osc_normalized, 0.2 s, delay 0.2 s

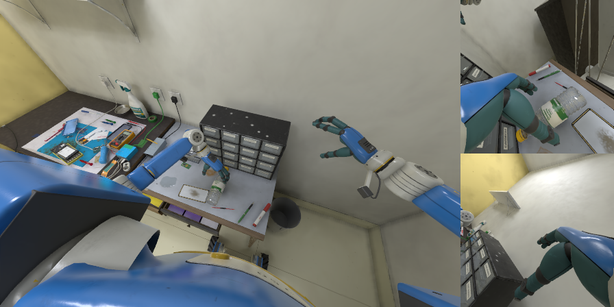R 539 -161 1126, 49 59 -64, 41 49 77, 96, tips 15 -12 123, 21 106 124, 4 106 125. L 446 202 837, -17 1 -98, 7 100 0, 96, tips 15 11 123, 21 -104 124, 4 -105 125. Base. Head 17 53. Camera 124 22 1501, 58 18 -80, 30 -95 0

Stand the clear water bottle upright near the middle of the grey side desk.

[-0.001, 0.002, 0.000, 0.000, 0.000, 0.000, -1.00, 0.000, 0.000, 0.000, 0.000, 0.000, 0.000, 0.000, 0.000, 0.000, -0.028, -0.048, -0.148, 0.000, 0.001, -0.007, -0.81, 0.000, -0.035, 0.005, 0.000, 0.022, 0.002, 0.000, 0.000, 0.000, 0.000, 0.000, 0.000, 0.000, 0.000]
